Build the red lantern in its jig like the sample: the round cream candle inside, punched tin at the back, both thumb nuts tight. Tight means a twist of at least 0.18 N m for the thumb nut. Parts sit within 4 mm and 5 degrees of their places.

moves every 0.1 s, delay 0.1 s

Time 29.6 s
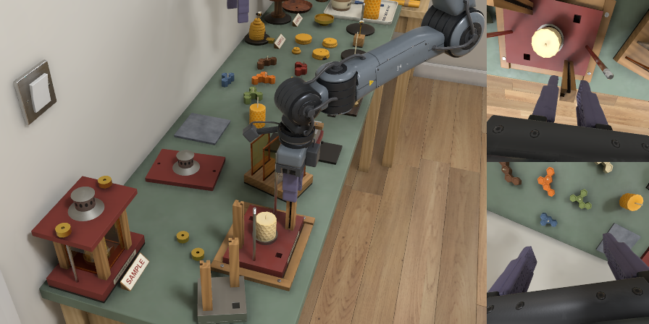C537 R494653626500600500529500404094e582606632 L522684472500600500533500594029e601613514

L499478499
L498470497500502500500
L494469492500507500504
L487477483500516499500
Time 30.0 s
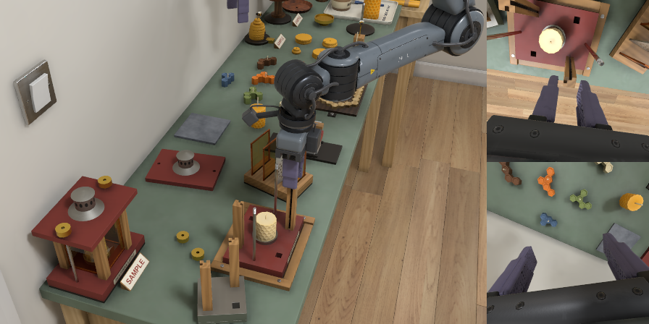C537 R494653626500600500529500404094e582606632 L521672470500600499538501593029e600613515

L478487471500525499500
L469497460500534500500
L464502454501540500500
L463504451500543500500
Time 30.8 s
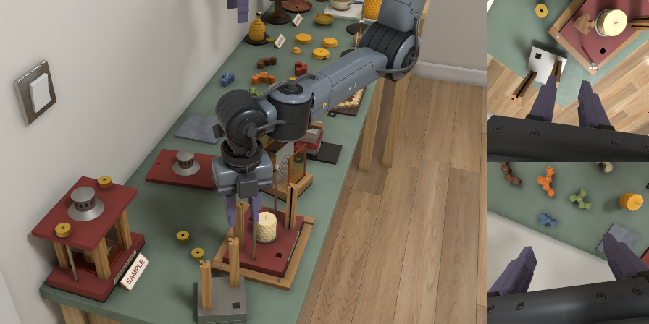C537 R494653626500600500529500404094e582606632 L495673436501600501599499514033e563615491

L493515490499509501500
hold
L499502500
hold
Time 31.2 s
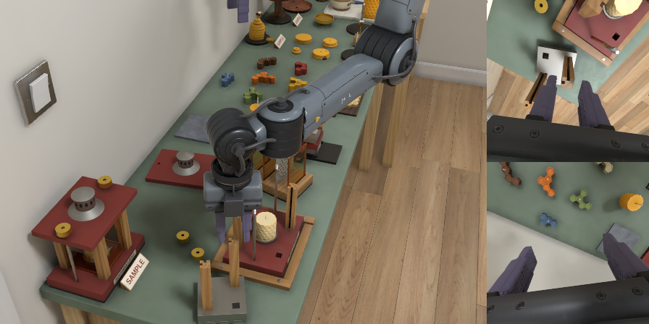C537 R494653626500600500529500404094e582606632 L493677433500600500600500506033e563615488

hold
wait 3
L500501500
hold
hold
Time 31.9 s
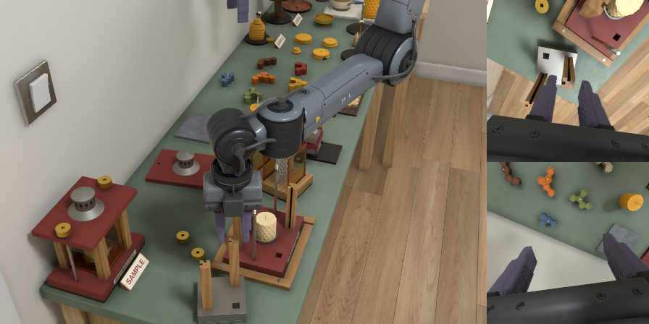C537 R494653626500600500529500404094e582606632 L493677433500600500600500506033e563615488

L500503500
L500507500
L500511500
L500513500
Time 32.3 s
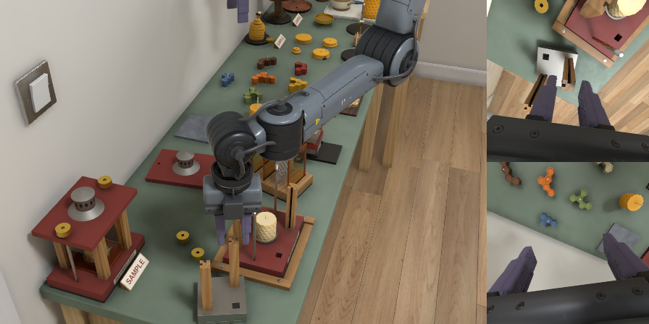C537 R494653626500600500529500404094e582606632 L493679433500600500600500506033e563615487

L500513500
L501511500501500500478
L501507500
L499503500500500500500
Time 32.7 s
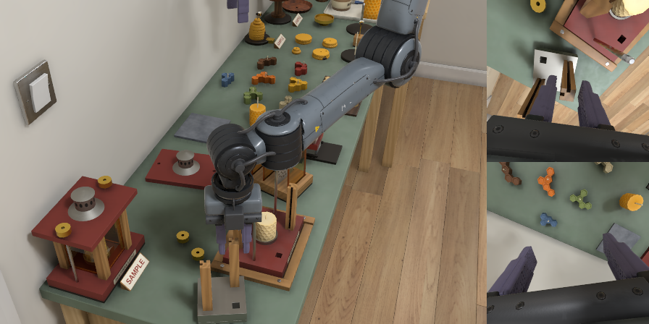C537 R494653626500600500529500404094e582606632 L493684433500600501600500506033e563614485

hold
hold
hold
hold
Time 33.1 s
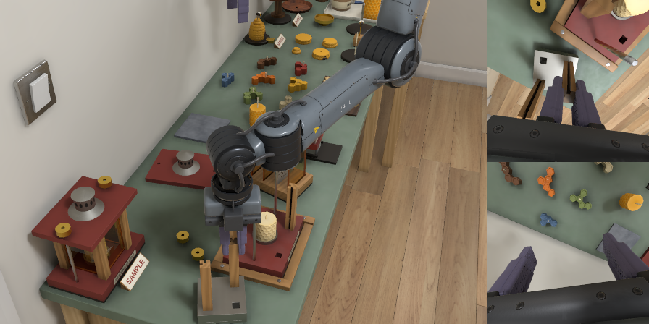C537 R494653626500600500529500404094e582606632 L493685433500600500600500506018e563614485

L500500500500500500492
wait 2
L500492500
L501483500
L502476500
L506474501500502499500
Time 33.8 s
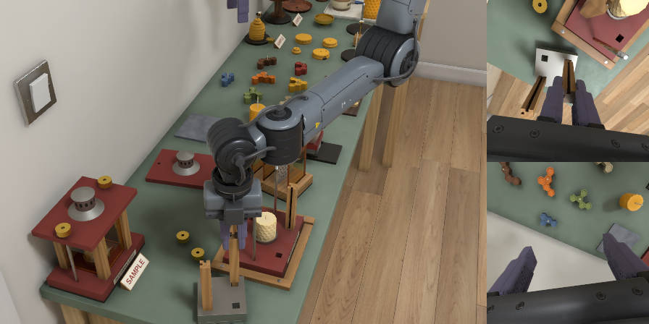C537 R494653626500600500529500404094e582606632 L493678433500600500600500506018e563615488

L518482502500506499500
L530493506500511500500
L540501514500515500500e519505526
L542504522500518500500
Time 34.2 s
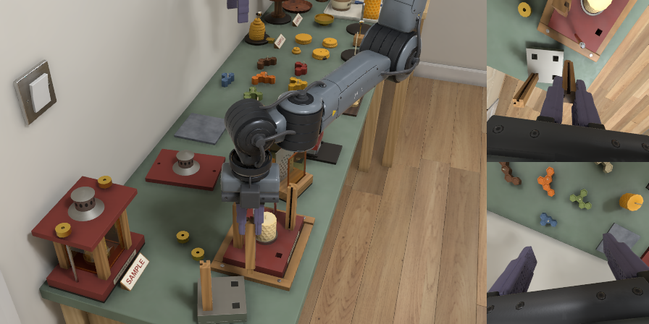C537 R494653626500600500529500404094e582606632 L503673435500600500600500494018e566616493

L533505531500518499500
L520506537501515499500
L508509529501510500500
L502511516500505500500
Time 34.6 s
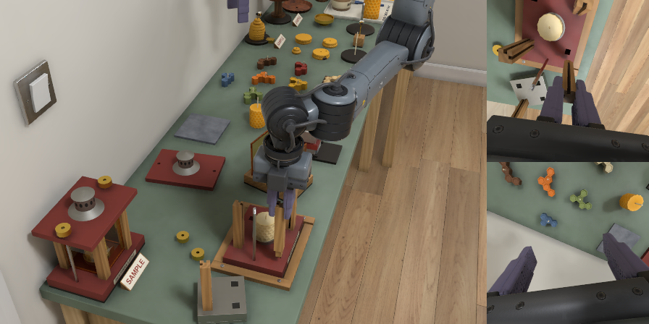C537 R494653626500600500529500404094e582606632 L515676449500600500595500470018e576617507

L500507506500502500500
hold
hold
L500500500
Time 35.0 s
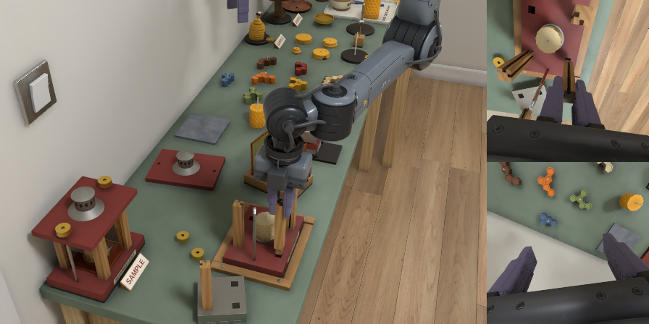C537 R494653626500600500529500404094e582606632 L515678452500600500594500467018e580617507

L500501500
L500502501
L500504501
L500505501
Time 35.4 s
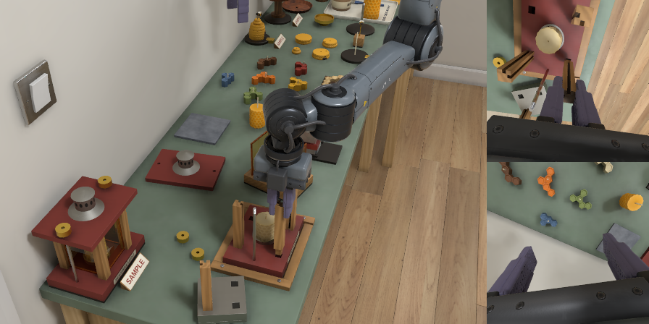C537 R494653626500600500529500404094e582606632 L515679452500600500594500467018e581617506

L500505500
L500505500
L500505500
L500505500
